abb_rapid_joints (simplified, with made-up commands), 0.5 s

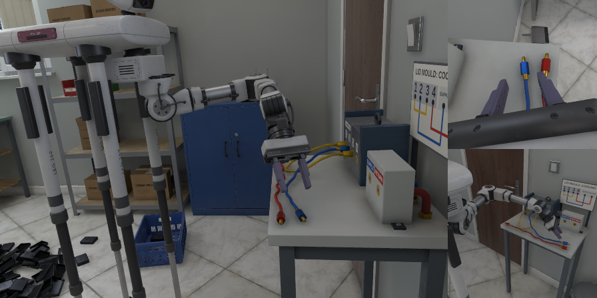R joints -28 95 93 110 98 47 -19, 709 -348 66, 23 -60 -77, -93 -37 0, 50. Torso joints 601. Base. Camera 719 -1110 380, -22 94 -27, 98 20 -8
MoveAbsJ [-27.8,95.1,92.5,110.4,98.1,47.4,-19.1], v10, fine, tool0;
g_MoveTo 50.4;
Set_torso [600.8];
Set_base [0.0,0.0,0.0];

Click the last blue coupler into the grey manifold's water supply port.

MoveAbsJ [-27.5,93.3,92.8,108.3,94.2,46.7,-10.6], v20, fine, tool0;
Set_base [0.2,0.0,0.0];
